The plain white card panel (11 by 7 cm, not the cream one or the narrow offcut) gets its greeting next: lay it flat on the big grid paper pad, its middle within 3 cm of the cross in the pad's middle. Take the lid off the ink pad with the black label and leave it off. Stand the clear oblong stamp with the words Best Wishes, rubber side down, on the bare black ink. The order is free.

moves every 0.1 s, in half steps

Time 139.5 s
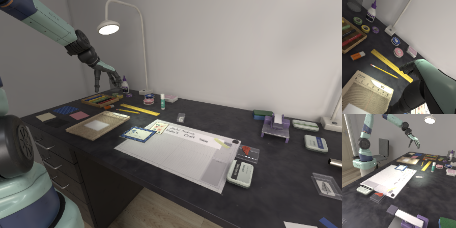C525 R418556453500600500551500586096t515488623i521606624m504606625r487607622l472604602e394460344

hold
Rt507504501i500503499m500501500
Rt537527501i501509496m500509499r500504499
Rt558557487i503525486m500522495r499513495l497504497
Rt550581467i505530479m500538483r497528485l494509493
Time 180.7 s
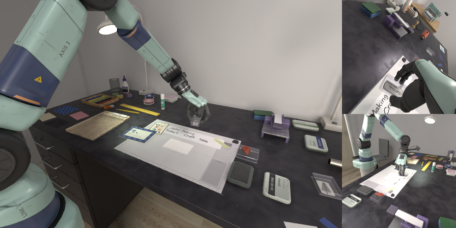C525 R527583412500600500595500468033t515520624i523569625m506569625r490543556l478542551e456474356

R553498370498518499500
R553500370500518500500
R553500370500516500500
R553500370500516500500
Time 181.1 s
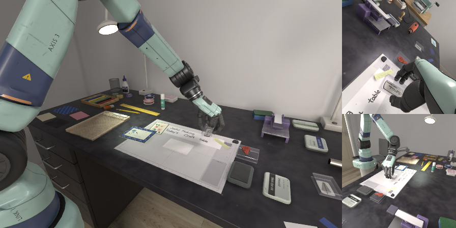C525 R536583390500600500591500459033t515520624i523569625m506569625r490543556l478542551e457470348

R552500371500516500500e514488453
R552500371500516500500
R553500374500514500500
R552500376498512499500
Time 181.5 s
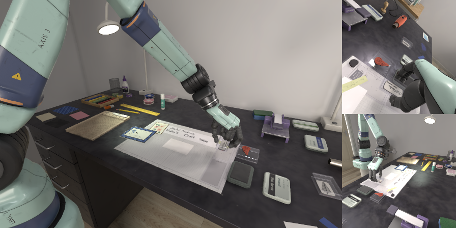C525 R545583369500600500587500451033t515520624i523569625m506569625r490543556l478542551e459468340

R546504386498510499500
R539516401
R531530424
R522544450
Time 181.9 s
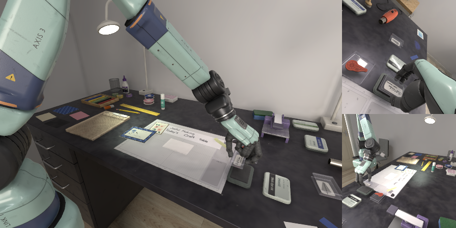C525 R551586353500600500586500448033t515520624i523569625m506569625r490543556l478542551e462469336

R511546474500500500500t500514497i499492499m500493498
R504542488
R500528496e516512504
R500516500
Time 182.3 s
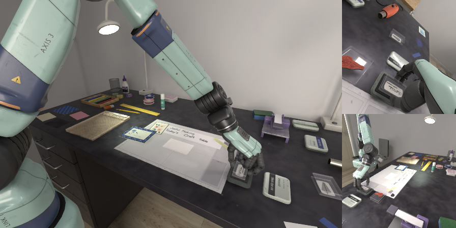C525 R552593351500600500586500448033t514520624i523568626m506569625r490543556l478542551e465472337

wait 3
Rt501507499i500496499m500497499
R500502500t500501500i500500501m500500501
Rt500498500i500502500m500502500
Rt500496500i500504500m500504500
Rt500490500i500514499m500512499r500499502l500499501
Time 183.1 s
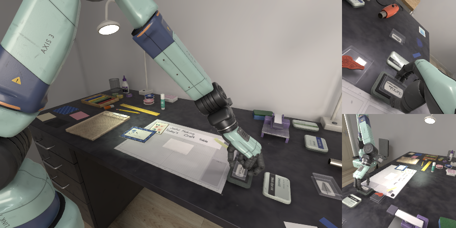C525 R552593351500600500586500448038t514517624i523570626m506571625r490543556l478542551e466472337

Rt501491500m500512500r500496503l500499504
Rt501496500r500499505l500499503
Ri500502500r500499503l501499505
R500486500t500492500i500510500m500510500r500501505l500500503
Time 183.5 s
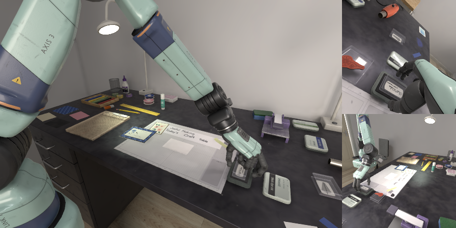C525 R552593351500600500586500448057t515510624i523583625m506582625r490541560l478540555e466472337

R498460499t500480500i500520500m500522500l500500503
R492432498t500481499i500517500r500501503l500500502
R482410495r500500502
R472404492i500503499
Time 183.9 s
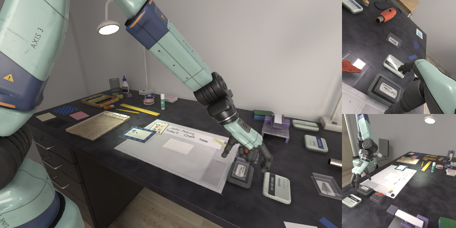C525 R551584350500600500586500448096t515491624i523602625m506603625r490541564l478540558e461468333

R463406489r500499501
R461418488r500499501l501499501
R461430488
R469450490
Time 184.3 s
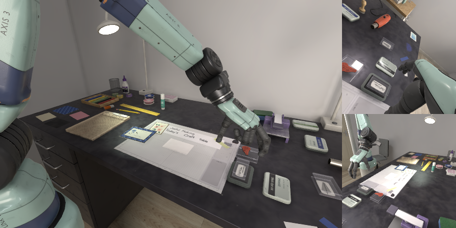C525 R545569348500600500586500448096t515490623i524604625m506604625r490540566l479539559e450461328

hold
hold
R498498499
hold
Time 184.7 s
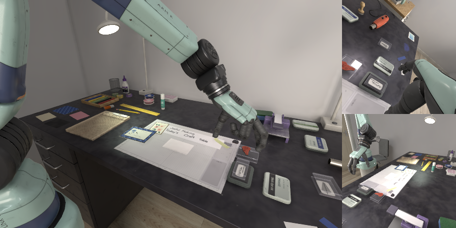C525 R543566348500600500586500448096t515490623i524604625m506604625r490540566l479539560e446459326

hold
hold
hold
hold
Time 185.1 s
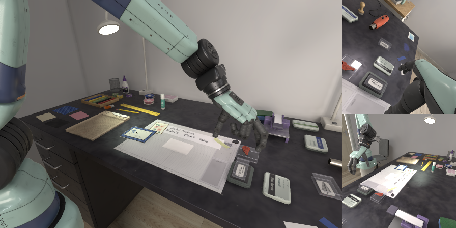C525 R543565348500600500586500448096t515490623i524604625m506604625r490540566l479539560e446459326

hold
hold
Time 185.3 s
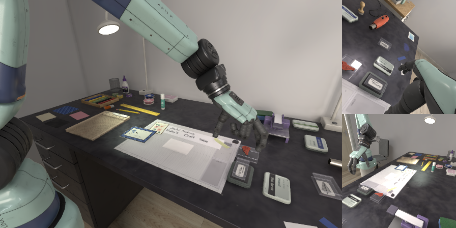C525 R543565348500600500586500448096t515490623i524604625m506604625r490540566l479539560e446459326

hold
hold
hold
hold
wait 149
done
